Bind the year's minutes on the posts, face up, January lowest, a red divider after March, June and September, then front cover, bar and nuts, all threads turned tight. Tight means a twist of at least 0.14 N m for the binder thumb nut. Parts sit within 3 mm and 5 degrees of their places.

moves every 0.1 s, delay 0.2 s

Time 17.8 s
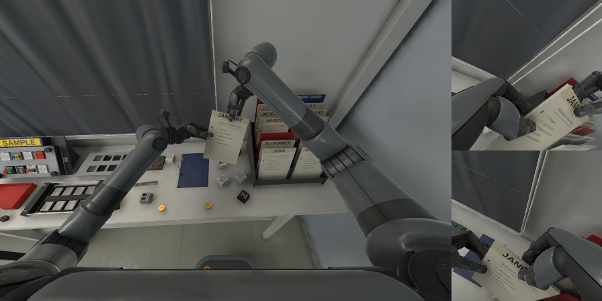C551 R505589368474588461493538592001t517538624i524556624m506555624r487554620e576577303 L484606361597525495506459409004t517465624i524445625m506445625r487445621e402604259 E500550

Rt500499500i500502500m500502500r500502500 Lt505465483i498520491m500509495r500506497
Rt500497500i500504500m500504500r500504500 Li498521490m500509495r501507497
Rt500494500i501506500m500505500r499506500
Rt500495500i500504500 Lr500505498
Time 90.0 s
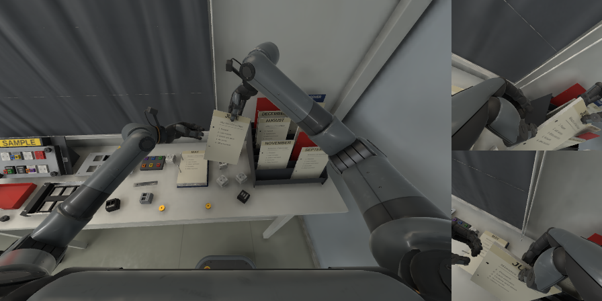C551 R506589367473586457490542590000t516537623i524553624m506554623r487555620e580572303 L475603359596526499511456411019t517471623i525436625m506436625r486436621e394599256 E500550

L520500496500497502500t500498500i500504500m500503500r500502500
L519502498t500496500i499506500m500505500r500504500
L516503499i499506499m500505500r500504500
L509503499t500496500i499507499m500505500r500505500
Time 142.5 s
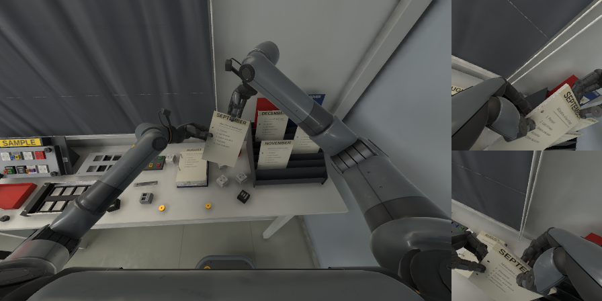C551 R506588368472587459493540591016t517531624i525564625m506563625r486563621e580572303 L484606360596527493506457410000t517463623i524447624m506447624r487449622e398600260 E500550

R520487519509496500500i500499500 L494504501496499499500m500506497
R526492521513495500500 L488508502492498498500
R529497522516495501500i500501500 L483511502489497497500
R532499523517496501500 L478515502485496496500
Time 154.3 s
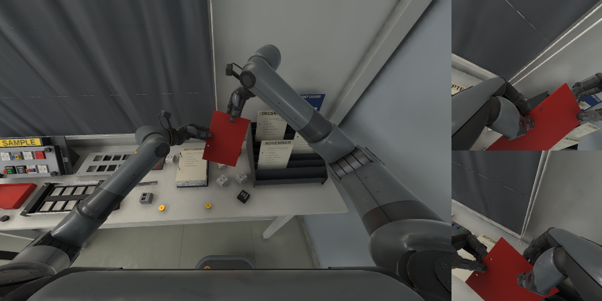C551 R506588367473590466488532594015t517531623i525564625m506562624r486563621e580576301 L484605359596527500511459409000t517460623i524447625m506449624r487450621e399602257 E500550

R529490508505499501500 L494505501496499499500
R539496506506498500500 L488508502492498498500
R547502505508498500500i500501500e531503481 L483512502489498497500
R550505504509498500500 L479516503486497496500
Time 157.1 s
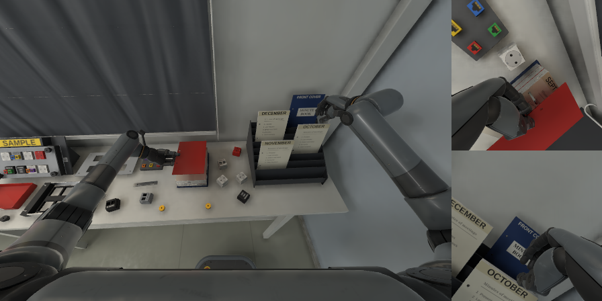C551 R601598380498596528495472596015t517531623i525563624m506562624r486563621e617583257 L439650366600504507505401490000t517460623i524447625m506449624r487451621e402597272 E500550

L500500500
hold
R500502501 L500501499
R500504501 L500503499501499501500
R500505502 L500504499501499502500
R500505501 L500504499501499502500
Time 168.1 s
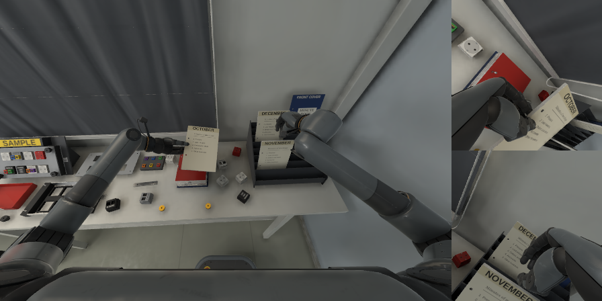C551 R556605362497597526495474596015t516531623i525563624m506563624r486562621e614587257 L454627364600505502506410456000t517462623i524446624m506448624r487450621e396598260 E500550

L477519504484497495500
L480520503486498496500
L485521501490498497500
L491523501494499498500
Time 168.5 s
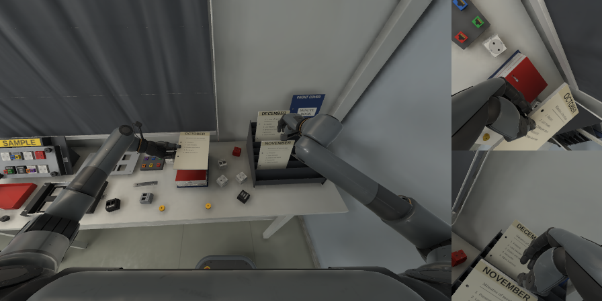C551 R558606362499596528495472596015t516531623i525563624m506563624r486562621e615587255 L443635365600498506499402481000t517462623i524446624m506448624r487450621e397596267 E500550

L497523500497500499500
L499521500
L500516500
R500500500 L500510500
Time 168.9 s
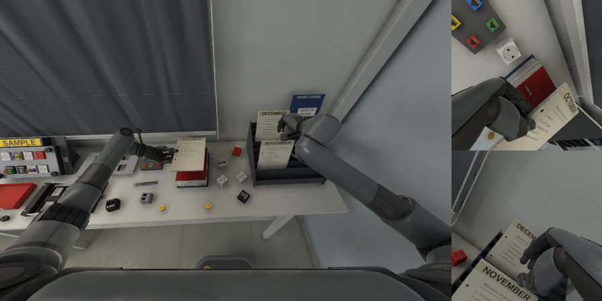C551 R558606362499596528495472596015t516531623i525563624m506563624r486562621e615587256 L439644366600495507496400492000t517462623i524446624m506448624r487450621e401596272 E500550

L500506500
L500502500
hold
Lr500502499
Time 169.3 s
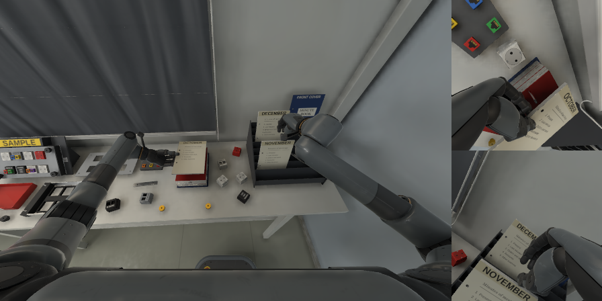C551 R558606362499596528495472596015t516531623i525563624m506563624r486562621e615587256 L438650366600496507496400492000t517462623i524446624m506448624r487450621e404597274 E500550

hold
hold
R500501500 L500500499
R500503500 L500502499501499499500
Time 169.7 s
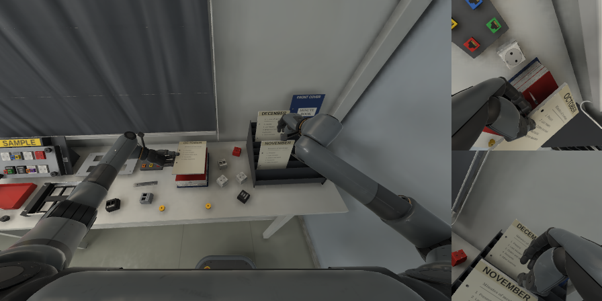C551 R558606362499596528495472596015t516531623i525563624m506563624r486562621e615587256 L439650366600496507496400492000t517462623i524446624m506448624r487449621e404597274 E500550

R500505500 L500504499502499499500
R500505501 L500505499502499499500
R500505501 L500504500502500499500
R500505501 L500504500502500499500
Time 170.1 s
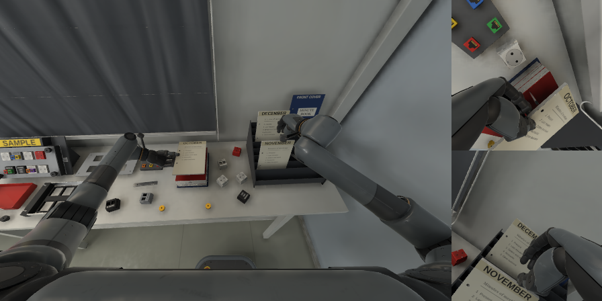C551 R558607362499596528495472596015t516531623i525563624m506563624r486562621e614588255 L439651366600495508496401490000t517462623i524446624m506448624r487449621e404598274 E500550

R500505500 L500504500
R500505500 L500505499
R500505500 L501504499500500502500
R500505501 L501503499500500504500
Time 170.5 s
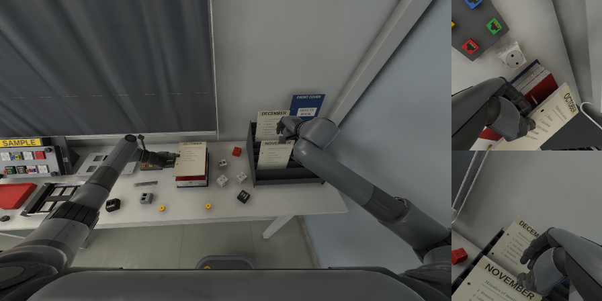C551 R558609363499596528495472596015t516531623i525563624m506563624r486562621e614589255 L438653366599494508495401488000t517462623i524446624m506448624r487449621e405598274 E500550

R500505501 L500502500500500505500
R499504500 L500502500500500506500m500512494r500501500
R499503500 L500502500500500506500
R500502500 L500502500499500506500
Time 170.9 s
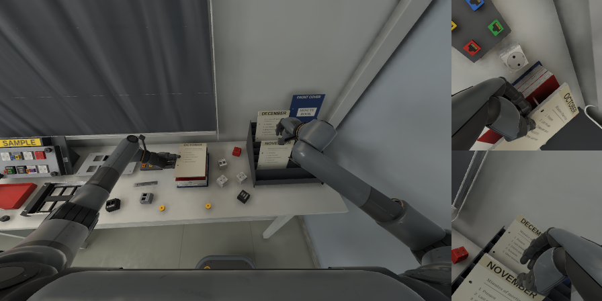C551 R558612363499596528495472596015t516531623i525563624m506563624r486562621e613590255 L438654366600499508500401487000t517463623i524446624m506448624r487449621e404598273 E500550

L500502500499500504500
L501501499500500502500
hold
L500501500
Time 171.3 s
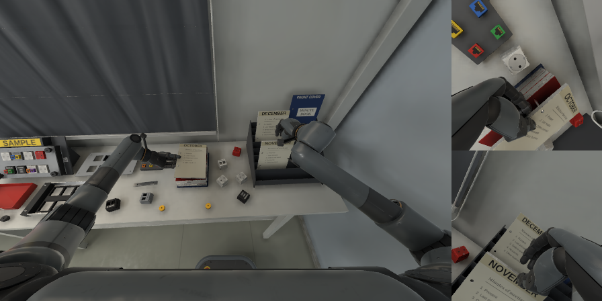C551 R557613363499596528495472596015t516531623i525563624m506563624r486562621e613590255 L438655366599508508509401488000t517463623i524447624m506448624r487449621e403598272 E500550

hold
hold
R500505500 L500500500500500500500t502483494i499509496m500505497
R500511500 L500500500500500502500t500499500i500501500m500501500r500499500
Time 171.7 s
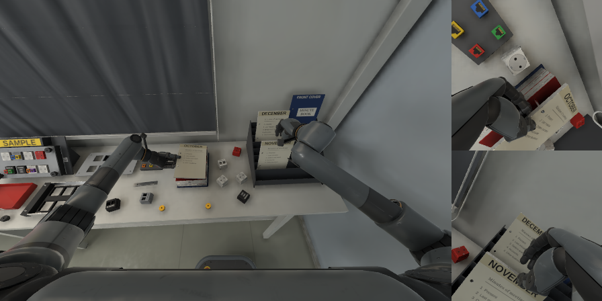C551 R557613363499596528495472596015t516531623i525563624m506563624r486562621e613590255 L438655366599509508510401488000t517463623i524447624m506449624r487449621e403598272 E500550

R500514499 L501499500498499504500t500501500i500499500m500499500
R500515498 L501498500496499507500t500501499i500498500m500498500r500498500
R500512497496500500500 L502495500494500513500t500501499i500497500m500497500r500497500
R500507497492500500500t500502500i500499500m500498500r500497500 L502493500491501519500t500501499i500497500m500497500r500497500
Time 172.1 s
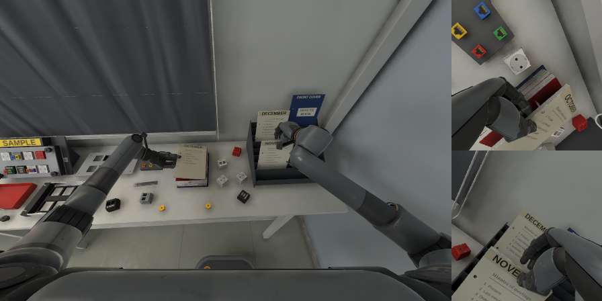C551 R558617363499596528495472596015t516531623i525563624m506563624r486562621e613591253 L439655366599514509515402490003t517466624i524446624m506448624r487449621e402598271 E500550

R500502498489500499500t500504500i500497500m500496500r500495500e503489515 L501494501492500522500t500505500i501494500m500490500r499492500
R501501499487500499500r501494500 L500497501494500523500t500503500m500490500r499493500
R500499499488500500500t500504500i500496500m500496500r501494500 L498500500496500522500i500496500m500493500r499491500e495489508
R500499498491500500500t500504500i500496500m500496500r501494500 L497503500498500521500m500499500r500496500
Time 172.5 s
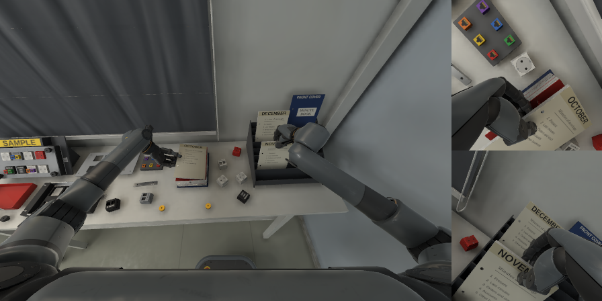C551 R557620361500599515495485599010t516534623i525561624m506560624r486559621e613590256 L438654366591542505542409501012t517469623i525441624m506440624r486442621e399594273 E500550

R500499499495500500500t500499500m500496500r500499499 L494506500499500515500t500499500
Ri500496500m500496500 L492508499500500508500t500498500
Ri500496500m500495500 L492504499
Ri500496500m500501500 L493500499
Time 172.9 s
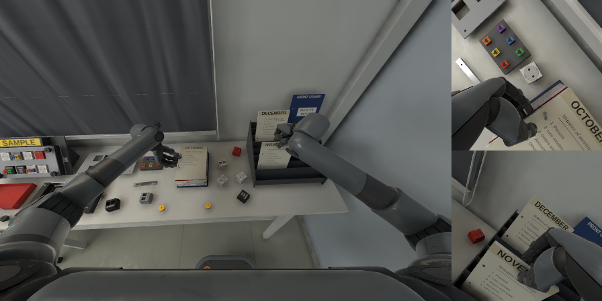C551 R558620361500600504495496600006t516534624i524557624m506556624r487556621e613587261 L436656366577564504564423503016t517470623i525438624m506437624r486437621e398590276 E500550

R499495500499500500500t501502500i500499500m500500499 L494493500
R500489501498500500500t502515496i500495498m500497499r500499500 L493489500t500502500i500498500m500498500r500498500
R500477504498500500500t503526490i499488494m500492497r500498499 L494488500500500497500
R500467506497500500500t504532485i499483492m500490495r500496498 L497489499500500494500r500499500
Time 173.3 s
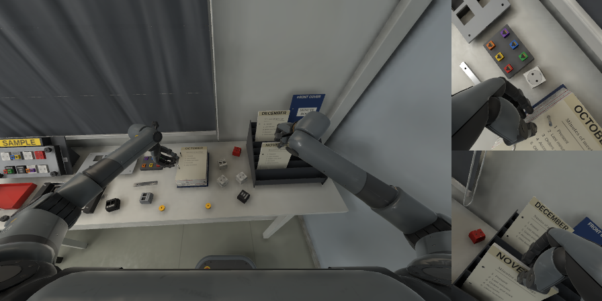C551 R557618361500600503495497600004t516534624i524554625m506555624r487556621e613587262 L433655366576565504565424503015t517469623i525438624m506437624r486437621e397590275 E500550

R499457507496500499500i499483491m500490494 L498485499500500488500
R499451508497500499500i499482491m500489494 L497481499501501483500
R499448508498500500500 L497475500502501479500
R499446508m500489495r500498499 L499471499503502478500
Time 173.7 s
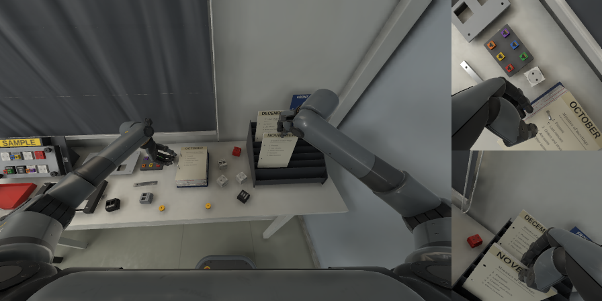C551 R557603363500600498495502600000t516537623i524554624m506554624r487554620e612582269 L432649366584554504554416503019t517471623i525436624m506435624r486435621e395588274 E500550

R499445508499500500500 L506470498507505480500
R498447508e493475524 L513473498511507485500
R491455507497500501500e490478524 L520475498514508491500
R483465505495500503500e485481526 L525477497517509495500
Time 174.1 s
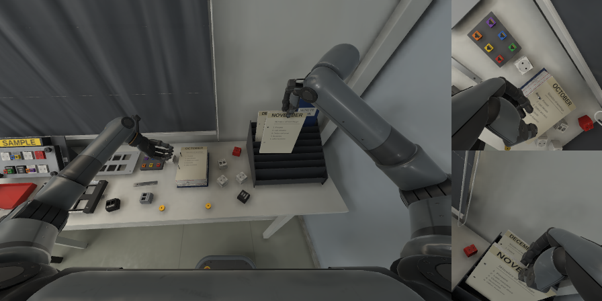C551 R557580367500600496495504600000t516537623i524554624m506553624r487554620e610574279 L434636365596527503527404493019t517471623i525436624m506435624r486435621e393589271 E500550

R471481503493500505500 L528478496520509496500
R461493502491501506500 L529477496521509497500
R453502501489501507500 L530478496521508498500
R449506501488501507500 L530478496521506499500
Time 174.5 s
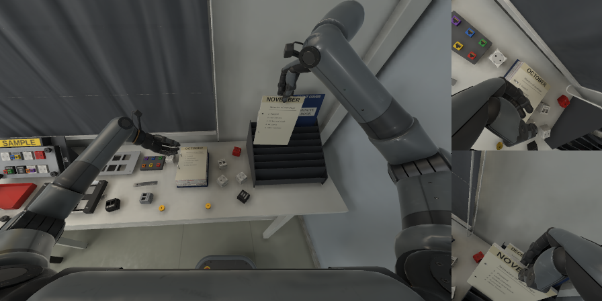C551 R547568368495599488495512599000t516537623i524554624m506553624r487554620e604566290 L445626364598520496517408465019t517471623i525436624m506435624r486435621e392591266 E500550

R448510500488501508500e474493519 L531477495522505499500e499506487
R451513500489501508500e478494515 L531475495523504499500e500506488
R456521499490501507500e477503511 L532476494523503500500e503509489
R461529499491501507500 L532477494522502501500
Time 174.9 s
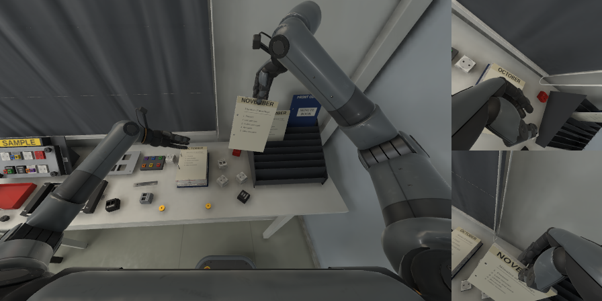C551 R526571368484594471494529596000t516537623i524554624m506553624r487554620e592564300 L458616362598521493511424436019t517471623i525436624m506435624r486435621e392594260 E500550

R469533500493501506500m500489494r500499500 L528479495519501502500
R476533500495500504500 L523482496516501502500
R484526500496500503500 L516487497511501501500
R490516500 L510492498507500500500
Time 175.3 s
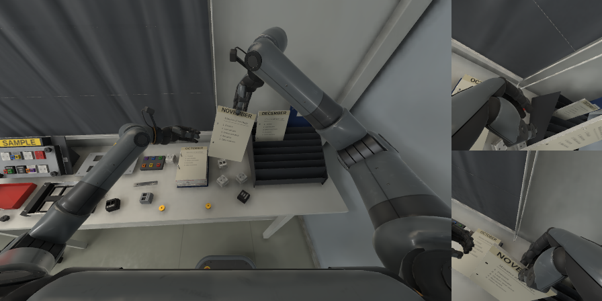C551 R509584368476588459492540591000t516537623i524554624m506553624r487554620e582568304 L471606360597525497511448415019t517471623i525436624m506435624r486435621e394598256 E500550

R496507500 L504496499
R499501499 L501499499501500500500
R500499499
L500500500
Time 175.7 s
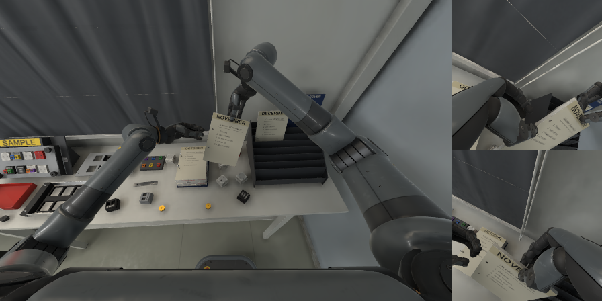C551 R506590368474587457491542590000t516537623i524553624m506553624r487554620e579571304 L475603359597525499511456411019t517471623i525436624m506435624r486435621e395599255 E500550

R500499500499500500500
hold
L500500500
hold
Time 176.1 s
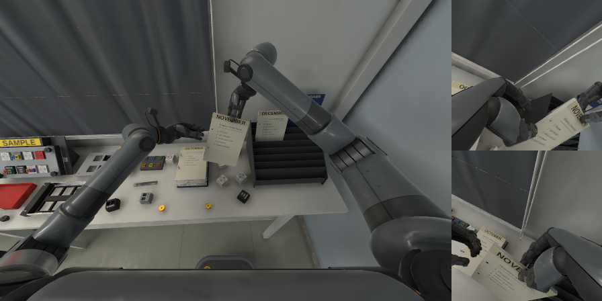C551 R506590367474586456492543590000t516537623i524553624m506553624r487554620e579571304 L474603359597526499510456411019t517471623i525436624m506435624r486435621e395599255 E500550

L501500500
hold
L500500500
hold
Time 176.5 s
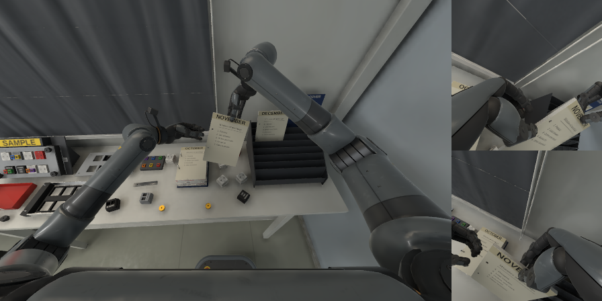C551 R506590367474586456491543590000t516537623i524553624m506553624r487554620e579571304 L475604359597526499510456411019t517471623i525436624m506435624r486435621e395599256 E500550

L502501499
L506502498501500501500
L512504498502500502500
L518505498
L519505498t500495500i500504500m500505500r500505500
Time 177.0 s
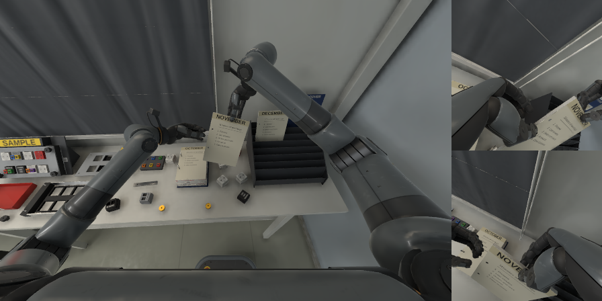C551 R506590367474586456491543590000t516537623i524553624m506553624r487554620e579571304 L476604359596527499511457410019t517471623i525436624m506435624r486435621e396600256 E500550

L516504498
L511503499t500495500i500504500m500505500r500505500
L505501499t500496500i500504500m500505500r500505500
Lt500496500i500504500m500505500r500505500
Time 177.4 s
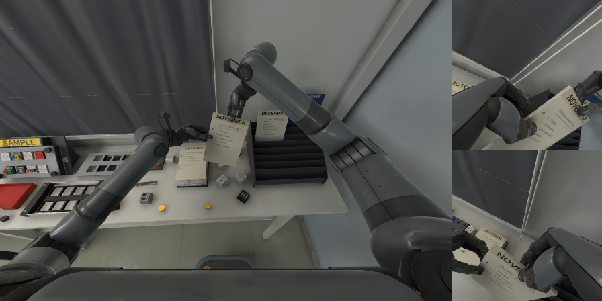C551 R506590367474586456491543590000t516537623i524553624m506553624r487554620e579571304 L484606358596528499511458410011t517467624i525439624m506439624r486440621e399602257 E500550

Lt500496500i500505500m500505500r500505500
R500500500t502516494i499491496m500494497 Lt500501500i500505500m500505500r500505500
Rt500499500i500499500m500499500r500501500 Li500505500m500500499r500501500
Ri500501500m500501500 Lt501492498i500502499m500502499r500502499
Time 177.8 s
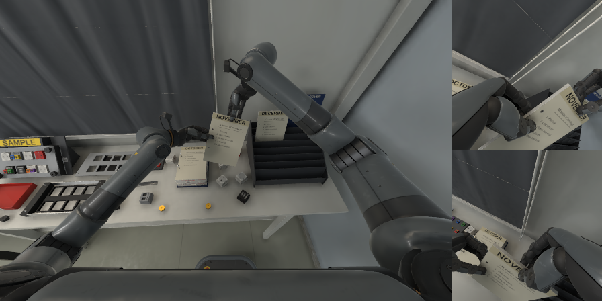C551 R506590367474586456492543590000t516537623i524554624m506553624r487554620e579571304 L484607358596527499511458410004t517465624i524444625m506444625r487445621e400603257 E500550

Rt500499500i500502500m500502500r500502500 Lt502477492i499507496m500504497r500503499
Ri500503500m500502500r500502500 Lt504467486i499513493m500509496r500505498
Rt500498500i500503500m500503500r500503500 Lt505467484i499516492m500510495r500506497
Rt500496500i501506500m500507500r500506501 Li499517492
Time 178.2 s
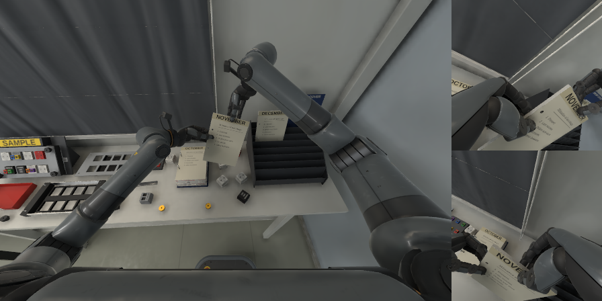C551 R506590368474586456491543590005t516534623i524556624m506555624r487555620e579571304 L484607358596527499511458410001t516463623i524446624m506445624r487445622e400603257 E500550

Ri501507500m500508499
Rt501498500i501506500m500505500r500504501 Lm500510495r500505498
Rt501500500i500502500m500501500 Lr500504498
R501498500i500499500
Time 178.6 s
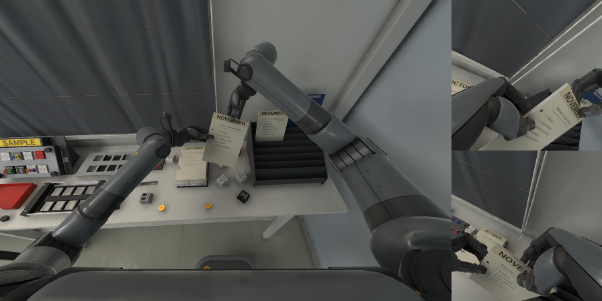C551 R506590368474586456491543590016t516531623i525563624m506563624r486561621e579571304 L484607358596528499511458410000t516462623i524445624m506446624r487446621e400603257 E500550

R502495502
R503491505500501500500
R504487507499501501500
R503488507497503502500t500498500i500502500m500502500r500502500 L498501500499499500500
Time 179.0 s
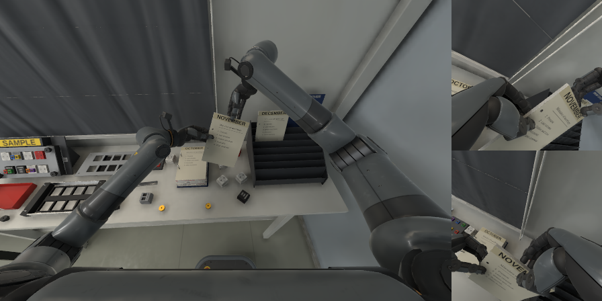C551 R506588368474586456492543590016t517531623i525563624m506563624r486563621e579571304 L484607358596528499511458410000t516462623i524445624m506446624r487446620e400603257 E500550

R501494507495505502500 L496502501498499499500m500510495r500502499
R498504504493508503500 L492505501495499498500
R496514501490511505500 L486509502491499497500
R494520499488512506500 L481512503488498496500
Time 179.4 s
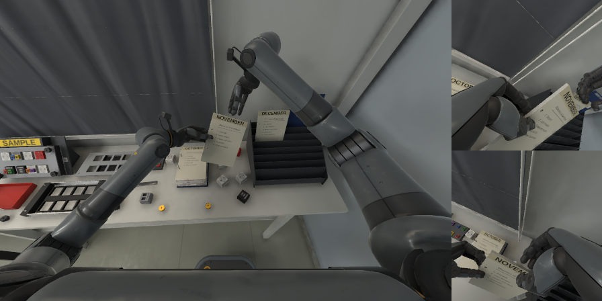C551 R507585371469583453496548588019t517529623i525565624m506565624r486564621e577568306 L483607359596527499512456411000t517462623i524445624m506446624r487447620e399603257 E500550

R493522499488512506500 L477515504485497495500
R493522498488513506500 L474517504484497494500
R493522498488513506500 L474516504484497494500
R493522498489512506500 L475516504484497495500
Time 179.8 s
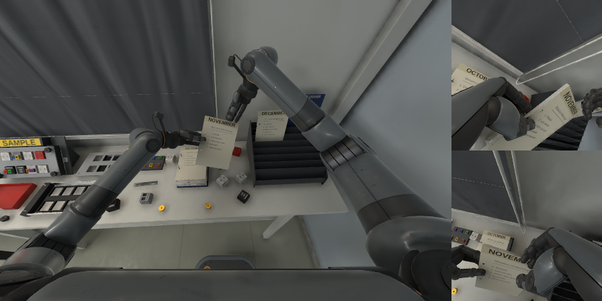C551 R503593371453571447506562578020t517529623i525565624m506565624r486564621e575572305 L474613360598520498512438422000t517462623i524445624m506446624r487447620e397601257 E500550

R494522497489512505500 L475516505484497495500
R494522497488512505500 L474517505483497494500
R493522498488512506500 L474517504483497494500
R493522498488513506500 L474517504484497494500
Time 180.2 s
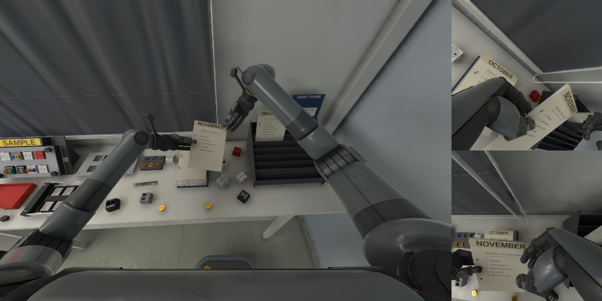C551 R500602370438556446513576564020t517529623i525565624m506565624r486564621e573578303 L463620362599512499509421440000t517462623i524445624m506446624r487447620e396599258 E500550

R493522497488513506500 L475516504484497495500
R493522497489512506500 L475516504484497495500r500501500
R493522496489512506500 L475516504484497495500
R493522496489512505500 L476517504484497495500
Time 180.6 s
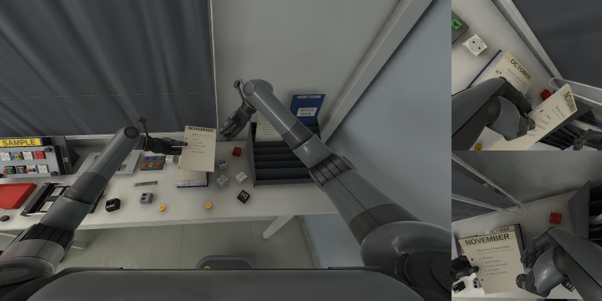C551 R496611369423540450516587546020t517529623i525565624m506565624r486564621e571584300 L452627364600503502504408462000t517462623i524445624m506446624r487447620e396598261 E500550

R493523497488512505500 L478518503486497495500
R490524497489512506500e496511493 L483517502489498496500
R488526497489511505500 L488516501492499497500
R487528497490511505500 L494513501495499499500
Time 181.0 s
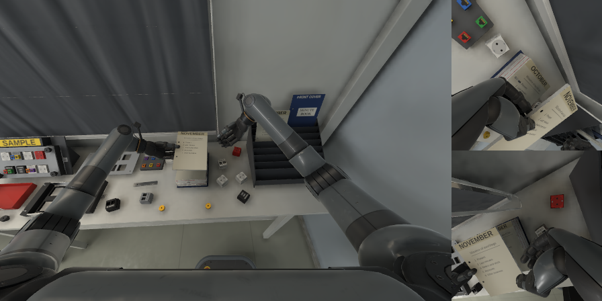C551 R492621368412525459515595527020t517529623i525565624m506565624r486564621e569590296 L442635366600496507498401483000t517462623i524445624m506446624r487446621e397596266 E500550

R486528498491510505500 L498510500
R486527498491509504500 L499505500
R487524498492508503500 L500502500
R490518498494507503500 L500500500500500499500
